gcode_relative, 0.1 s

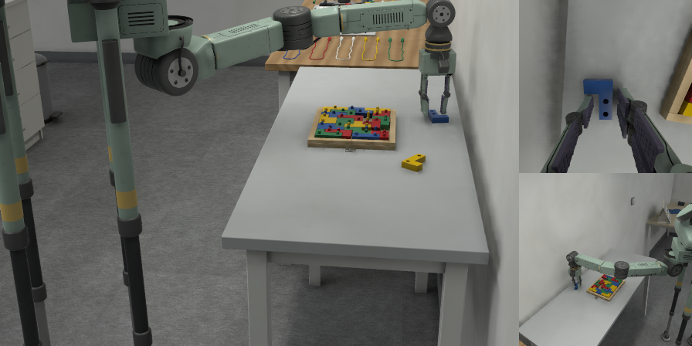R 912 46 34, 1 0 -100, -97 23 -1, 35. Base. Camera 44 -1705 662, 21 90 -39, 97 -23 -2

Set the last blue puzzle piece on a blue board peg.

G91 G1 X0.0 Y0.8 Z-2.1
